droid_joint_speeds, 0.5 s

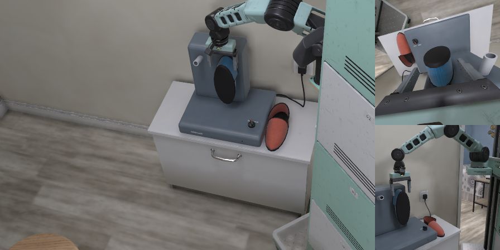R joints -50 59 -29 71 31 57 -118, 730 246 335, -2 1 -100, 71 71 -1, 95. Torso joints 654. Camera -656 843 1686, 64 -18 -74, -42 -90 -14

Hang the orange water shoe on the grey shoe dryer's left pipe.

[-0.09, -0.12, -0.01, 0.02, -0.06, 0.08, 0.11, 0.13, 0.000]
